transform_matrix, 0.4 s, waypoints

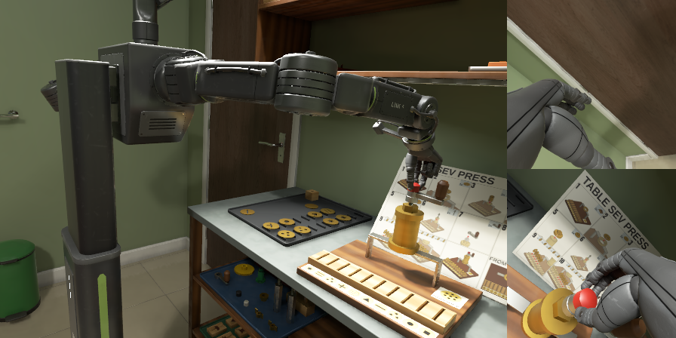R 507 -536 1092, -3 -1 -100, 100 6 -3, 19, tips 12 23 104, 20 54 105, 5 54 105, -8 34 49, -18 34 44. L 294 608 1241, 31 14 -94, -85 -40 -34, 81, tips 13 10 103, 18 -89 104, 3 -90 105, -11 -90 102, -24 -88 86. Base. Camera -287 -917 1304, 60 76 -24, 79 -61 6
right matrix: -0.062 0.998 -0.028 0.507 0.998 0.062 -0.007 -0.536 -0.005 -0.029 -1.000 1.092; gripper: 0.019; thumb: 0.012 0.023 0.104; index: 0.020 0.054 0.105; middle: 0.005 0.054 0.105; ring: -0.008 0.034 0.049; little: -0.018 0.034 0.044
left matrix: 0.422 -0.853 0.308 0.294 -0.907 -0.397 0.142 0.608 0.001 -0.339 -0.941 1.241; gripper: 0.081; thumb: 0.013 0.010 0.103; index: 0.018 -0.089 0.104; middle: 0.003 -0.090 0.105; ring: -0.011 -0.090 0.102; little: -0.024 -0.088 0.086
base: 0.000 0.000 0.000

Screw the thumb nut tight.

right matrix: 0.729 0.685 -0.011 0.509 0.685 -0.729 0.001 -0.537 -0.008 -0.008 -1.000 1.094; gripper: 0.004; thumb: 0.014 0.036 0.101; index: 0.019 0.048 0.104; middle: 0.005 0.048 0.103; ring: -0.009 0.035 0.047; little: -0.018 0.035 0.043
left matrix: 0.421 -0.853 0.308 0.294 -0.907 -0.397 0.142 0.608 0.002 -0.339 -0.941 1.241
